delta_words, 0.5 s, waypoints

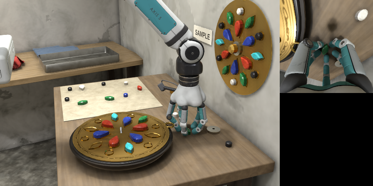R 136 456 811, 0 100 0, 100 0 -4, 36, tips 0 -26 147, 25 -8 146, 15 21 146, -15 21 147, -25 -8 147. Base. Camera 470, -1 38 93, 100 3 0

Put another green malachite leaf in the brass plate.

R down 3 tipaway 0 close 19t500512500i491503500m494493500r505493500l510504500 B500500500
